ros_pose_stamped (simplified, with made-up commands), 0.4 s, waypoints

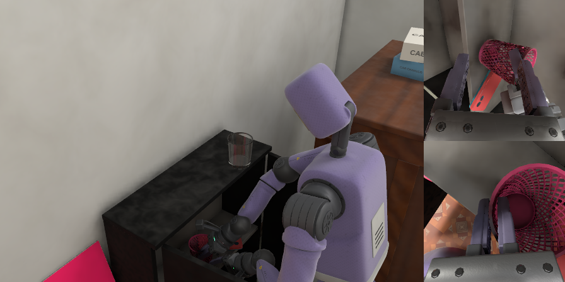R 445 79 538, 56 41 -72, 68 -72 13, 7. L 347 119 563, 77 12 -62, 63 -9 77, 51. Camera -188 870 1584, 51 -69 -52, -80 -59 -1
right_pose: {position: {x: 0.4450, y: 0.0788, z: 0.5379}, orientation: {x: -0.852, y: -0.366, z: -0.365, w: 0.081}}
right_gripper: {position: 0.0068}
left_pose: {position: {x: 0.3474, y: 0.1192, z: 0.5626}, orientation: {x: 0.646, y: 0.627, z: 0.355, w: 0.251}}
left_gripper: {position: 0.0507}

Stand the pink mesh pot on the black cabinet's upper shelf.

right_pose: {position: {x: 0.4514, y: 0.0870, z: 0.5240}, orientation: {x: -0.843, y: -0.378, z: -0.369, w: 0.102}}
right_gripper: {position: 0.0258}
left_pose: {position: {x: 0.3474, y: 0.1192, z: 0.5627}, orientation: {x: 0.646, y: 0.627, z: 0.355, w: 0.252}}
